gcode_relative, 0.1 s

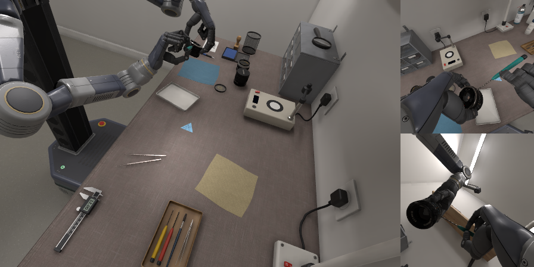R 515 13 261, 92 38 10, -24 36 90, 0, tips 17 36 107, 19 54 108, 7 45 63, -10 43 56, -22 42 51. L 496 107 219, -23 -36 -91, -97 0 25, 55, tips 16 -13 124, 24 -83 125, 6 -84 125, -10 -43 55, -22 -42 51. Camera 685 -605 596, -8 65 -75, 94 30 16

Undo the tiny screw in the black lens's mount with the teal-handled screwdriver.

T1 G91 G1 X-0.1 Y0.4 Z0.8 A0.4 B-3.9 C1.5 S0.0
T2 G91 G1 X0.0 Y0.0 Z0.0 A0.0 B0.0 C0.0 S39.7
